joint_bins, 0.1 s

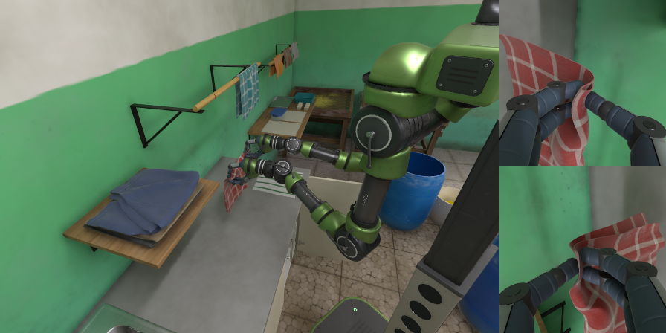R joints -31 25 75 40 -6 140, 723 185 1205, 67 47 -58, -47 -33 -82, 0, tips 0 -11 143, 12 5 145, -12 5 145. L joints 0 -5 113 -74 -36 -113, 606 351 1205, 67 47 -57, 47 33 82, 0, tips 0 9 142, 12 -7 145, -12 -6 145. Torso joints 842. Base. Camera -168 761 1838, 69 -46 -56, -58 -81 -5

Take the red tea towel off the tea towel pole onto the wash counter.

128 130 124 130 125 126 0 128 128 128 128 128 128 128 128 128 129 129 127 132 126 125 0 128 128 128 128 128 128 128 128 128 128 128 128 128
